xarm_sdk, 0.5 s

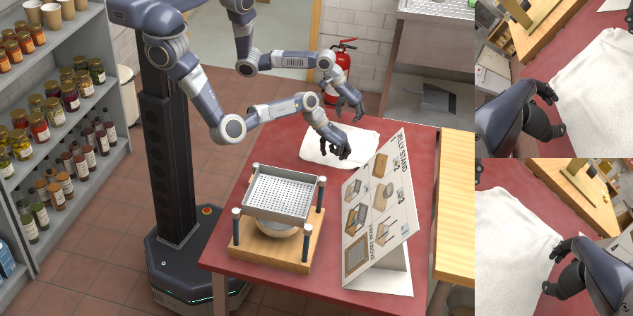R 524 100 44, 0 -1 -100, 98 22 0, 44, tips 15 17 124, 24 77 125, 7 77 125, -10 41 66, -21 39 60. L 495 329 51, 0 1 -100, -100 -4 0, 45, tips 15 -17 124, 23 -77 125, 6 -76 125, -10 -41 66, -21 -39 60. Base. Camera 916 -1296 1205, -37 67 -64, 88 48 0
right.set_servo_cartesian([523.7, 99.8, 44.1, -179.8, 0.3, 102.6])
right.set_gripper_position(391)
right.move_thumb(14.9, 17.4, 124.2)
right.move_index(23.8, 76.5, 125.4)
right.move_middle(6.6, 76.6, 125.3)
right.move_ring(-9.8, 40.7, 65.7)
right.move_little(-21.1, 38.7, 59.8)
left.set_servo_cartesian([494.8, 328.8, 51.4, -179.8, 0.4, -87.8])
left.set_gripper_position(394)
left.move_thumb(15.3, -16.9, 124.3)
left.move_index(23.4, -76.5, 125.2)
left.move_middle(6.4, -76.3, 125.4)
left.move_ring(-9.8, -40.5, 65.9)
left.move_little(-21.4, -38.9, 59.8)
base.move(0.0, 0.0, 0.0)

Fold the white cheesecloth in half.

right.set_servo_cartesian([523.9, 100.0, 44.5, -179.8, 0.4, 102.8])
right.set_gripper_position(392)
right.move_thumb(14.9, 16.9, 124.2)
right.move_ring(-9.8, 40.8, 65.3)
right.move_little(-21.3, 39.1, 59.4)
left.set_servo_cartesian([491.4, 328.8, 44.3, -179.9, 0.0, -85.7])
left.set_gripper_position(398)
left.move_thumb(15.2, -16.8, 124.2)
left.move_index(23.6, -77.2, 125.1)
left.move_ring(-9.8, -40.6, 65.6)
left.move_little(-21.0, -39.0, 58.9)
